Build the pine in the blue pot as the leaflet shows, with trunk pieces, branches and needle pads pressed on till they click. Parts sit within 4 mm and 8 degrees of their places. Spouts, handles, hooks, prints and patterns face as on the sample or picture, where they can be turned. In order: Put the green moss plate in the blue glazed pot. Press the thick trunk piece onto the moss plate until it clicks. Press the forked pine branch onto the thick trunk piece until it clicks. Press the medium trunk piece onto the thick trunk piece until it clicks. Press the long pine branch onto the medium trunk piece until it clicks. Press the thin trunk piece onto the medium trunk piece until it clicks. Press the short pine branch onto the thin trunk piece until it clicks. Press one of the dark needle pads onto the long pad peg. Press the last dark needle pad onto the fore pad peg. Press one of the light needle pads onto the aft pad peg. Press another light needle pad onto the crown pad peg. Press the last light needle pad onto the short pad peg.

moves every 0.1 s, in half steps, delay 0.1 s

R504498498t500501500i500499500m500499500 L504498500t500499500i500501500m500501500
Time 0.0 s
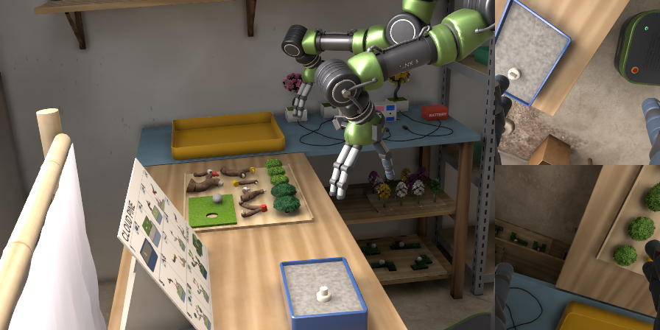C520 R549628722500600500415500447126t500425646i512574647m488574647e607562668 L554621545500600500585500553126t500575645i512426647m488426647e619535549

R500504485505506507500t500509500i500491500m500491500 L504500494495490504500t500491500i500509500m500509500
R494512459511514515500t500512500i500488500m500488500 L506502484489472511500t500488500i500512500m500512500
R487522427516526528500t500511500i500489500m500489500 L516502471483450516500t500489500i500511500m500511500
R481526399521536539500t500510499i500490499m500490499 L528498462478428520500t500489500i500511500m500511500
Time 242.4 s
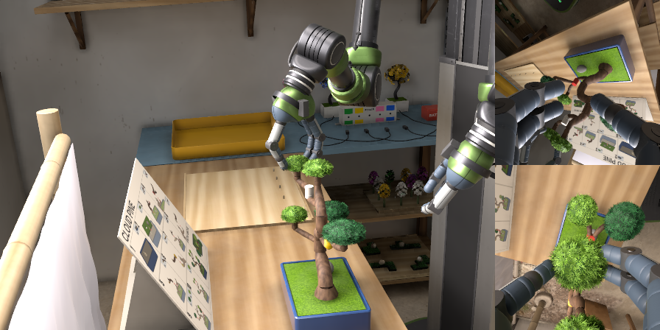C520 R519607543501600498589500546042t500471644i512530646m488531646e565588623 L572607488471577557449537423026t500522645i512479647m488479646e623595543

R504536509t500530488i500475492m500474492
R503538507
hold
hold
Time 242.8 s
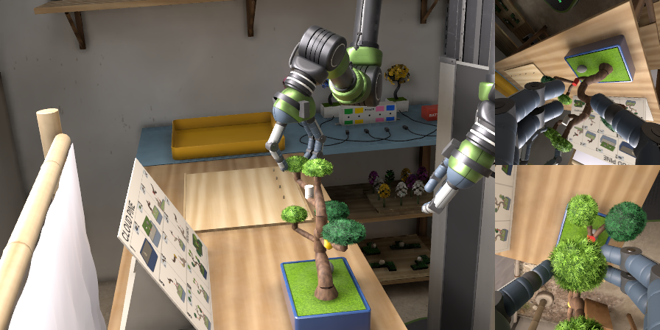C520 R519607543500600497589501546042t500471643i512529645m488531645e566589624 L573607488470577557449537423026t500522645i512479647m488479646e623595543

R502524506
R502514504
R501506502
R501500502
R502500504
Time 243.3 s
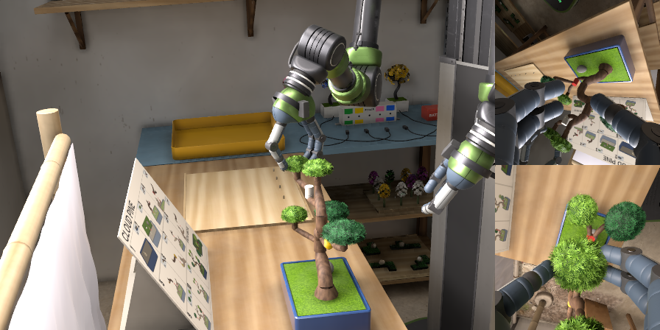C520 R519607543501600498589500546042t500471643i512529645m488531646e565589623 L572607488471577557449538423026t500522645i512479647m488479646e623595543

R502500504
hold
hold
R502498504
R502496504
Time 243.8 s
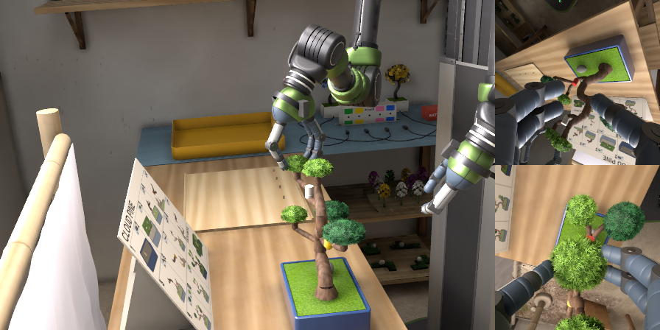C520 R519606543501600499589500546043t500471643i512529646m488531646e565588623 L572607488471577557449538423026t500522645i512479647m488479646e623595543

R502494504
hold
R500494504
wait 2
R500496504t500516496i500487497m500486497
R500498504t500499500i500499500m500499500
Rt500499500i500501500m500501500
Rt500498500i500503500m500503500
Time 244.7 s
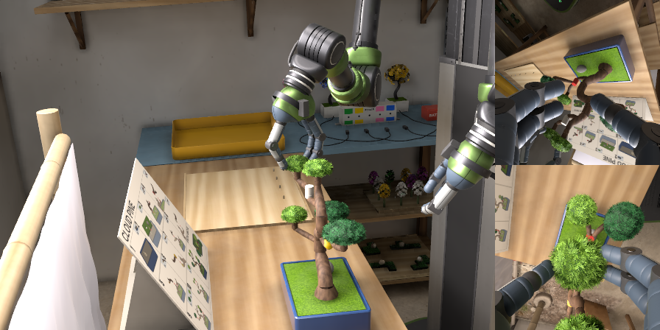C520 R519606543501600499589500546045t500469644i512530646m488532646e565588623 L572607488471577557449538423026t500522645i512479647m488479646e623595543

Rt500498500i500504500m500504500
R501496502t500495500i500506500m500505500
R501486502t500494501m500505500
R502470504m500503500
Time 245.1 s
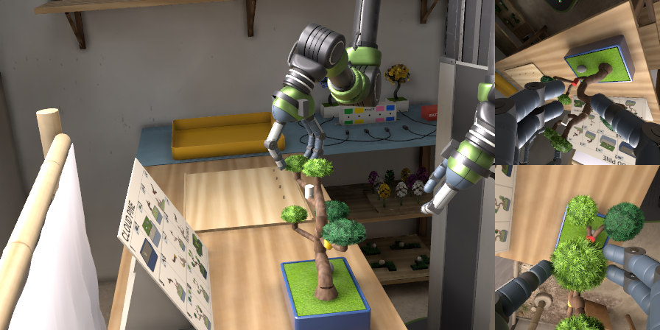C520 R518606543501600499589500546053t500465644i512535646m488536646e565588623 L572607488471577557449538423026t500522645i512479647m488479646e623595543

R502446506t500497501i500503500
R503426507t500498501i500502501
R503404512
R501390519
